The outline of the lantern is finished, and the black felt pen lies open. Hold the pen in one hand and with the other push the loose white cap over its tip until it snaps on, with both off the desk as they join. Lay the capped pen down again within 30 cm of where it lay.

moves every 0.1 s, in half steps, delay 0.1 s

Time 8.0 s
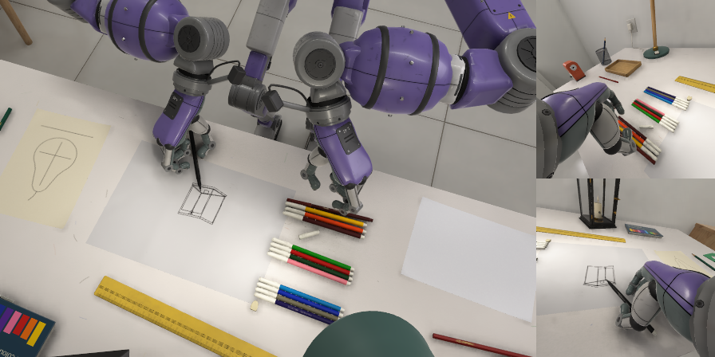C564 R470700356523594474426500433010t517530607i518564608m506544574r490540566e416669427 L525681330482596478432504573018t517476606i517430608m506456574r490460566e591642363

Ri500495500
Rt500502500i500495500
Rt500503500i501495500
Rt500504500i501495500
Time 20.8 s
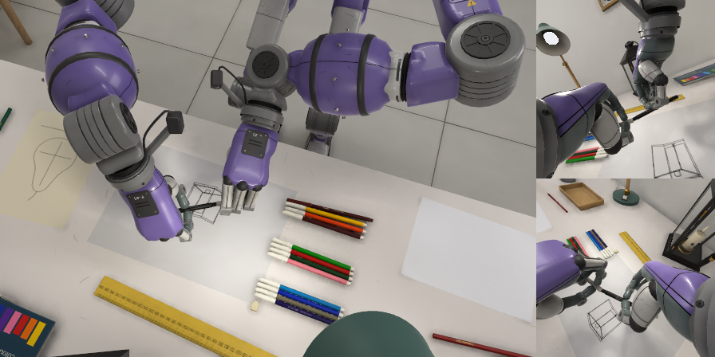C564 R471683325522590538519534408000t518535607i519553609m506544566r490542559e434646399 L487681326474586456505547588000t518465606i519447608m507456566r490458560e572631358

L496500499497486508500
L494500498496482509500
L493502500496480509500
L494502498496478509500t501497499i501504498e467510499
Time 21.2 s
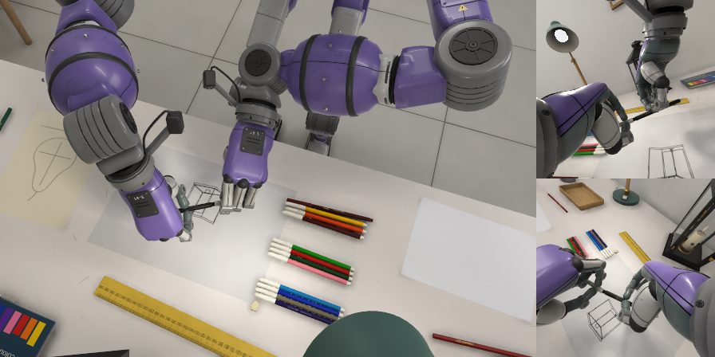C564 R471683325522590538519534408000t517535607i519553609m506544566r490542559e434646399 L486681326474584452495548587000t518465606i519447608m507456567r490458560e569634358

L496500499496482509500
L497500501
L499500502499496502500t501496499r500500499
L500500500t500497499m500500499
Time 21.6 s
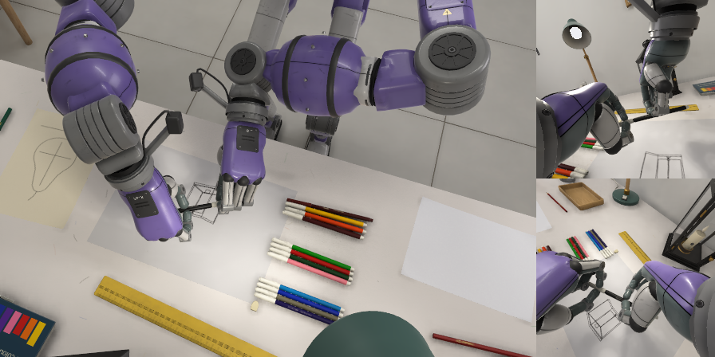C564 R471683325522590538519534408000t517535607i519553609m506544566r490542559e434646399 L485681326475581447482550585000t518465606i519447608m506456567r490458560e564636358

hold
Rt502505498i501495497m500500501r500500501 Lt501495498i501505497m500500501
Rt502508496i501492495 Lt501491496i501508495m500499500
Rt502511494i502489493m500501499r500501499 L497500501t502488494i502511493m500500499r500499499
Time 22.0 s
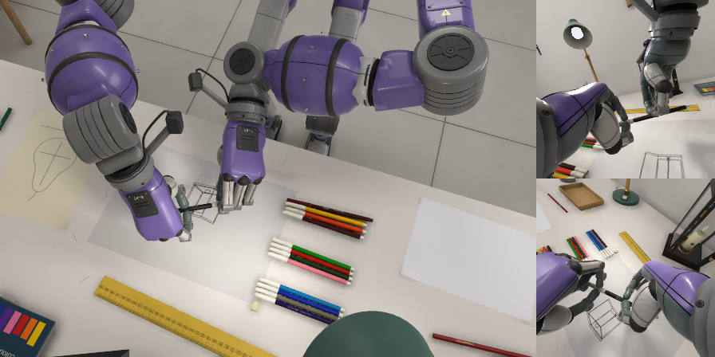C564 R471683325522590538519534408000t517535607i519553609m506544566r490542559e434646399 L485681326475581447481550585000t518465606i519447608m507456566r490458559e563636358

Rt502512493i502489492m500501498r500501498 L494500498m500500497r500499498
Rt502511494m500500497 L489502498m500500497
Rt502514492i503487491m500500498r500501498 L487502498t502486492i503513491r500499498
Rt503516491i503485489 L486500500t502484491i503515489m500499499
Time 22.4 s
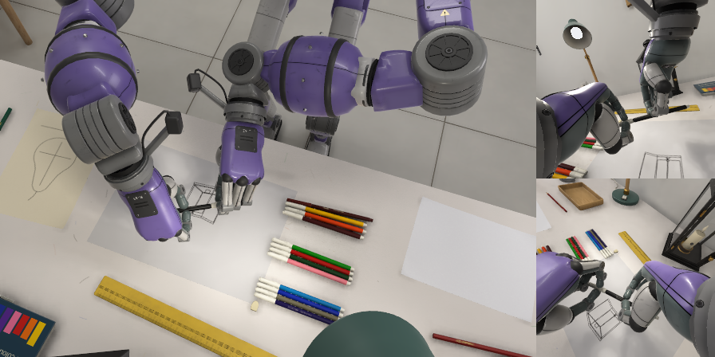C564 R471684325522590538519534408000t518536606i519552608m506545565r490543558e434646399 L484682325475581447481550585000t518465606i519447608m507456564r490458557e563636358

Rt503518489i503483487 L484500499t503482490i504517488
Rt504520488i504482486 L482502498t503480488i504519486
Rt505522486i505480484 L482502498t505478486i505520484
L482502498
